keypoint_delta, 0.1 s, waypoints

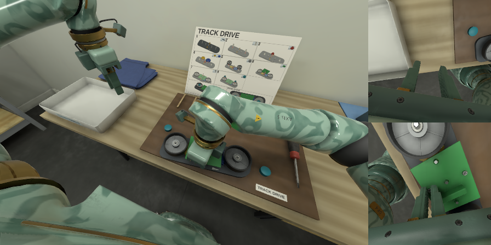R 54 366 154, 0 100 1, 51 -1 86, 7. L -218 234 333, 0 100 0, 72 0 -69, 35. Base. Camera 425, 0 78 63, 100 0 0

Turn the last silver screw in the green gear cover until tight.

R500500500510500491487500509 L500500501499501499500501500 B500500500
